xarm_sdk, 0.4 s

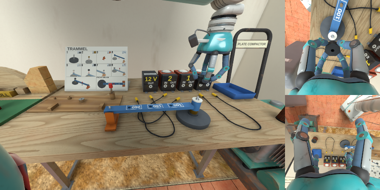R 422 -269 415, 0 0 -100, 0 100 0, 126, tips 0 -73 123, 72 0 123, 0 72 123, -72 0 123. L 528 67 180, 0 0 -100, -23 97 0, 34, tips 0 24 122, 23 0 122, 0 -23 123, -24 0 122. Base. Head 36 28. Camera 151 53 278, 71 52 -47, 59 -81 0
right.set_servo_cartesian([422.1, -268.5, 414.9, 179.9, -0.1, -180.0])
right.set_gripper_position(850)
right.move_thumb(0.0, -72.6, 123.2)
right.move_index(72.4, 0.0, 123.3)
right.move_middle(0.0, 72.4, 123.3)
right.move_ring(-72.4, 0.0, 123.3)
left.set_servo_cartesian([527.9, 67.4, 179.8, 179.7, -0.2, -167.0])
left.set_gripper_position(228)
left.move_thumb(0.0, 23.8, 122.3)
left.move_index(23.4, 0.0, 122.4)
left.move_middle(0.0, -23.5, 122.6)
left.move_ring(-23.9, 0.0, 122.3)
base.move(0.0, 0.0, 0.0)
head.move(35.9, 28.0)

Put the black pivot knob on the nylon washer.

right.set_servo_cartesian([421.7, -268.4, 415.1, 179.9, -0.1, -180.0])
left.set_servo_cartesian([528.6, 67.8, 172.1, 180.1, -0.1, -166.9])
left.set_gripper_position(128)
left.move_thumb(0.0, 11.5, 116.7)
left.move_index(4.1, 0.0, 113.5)
left.move_middle(-1.0, -4.2, 113.7)
left.move_ring(-4.6, 0.0, 113.4)
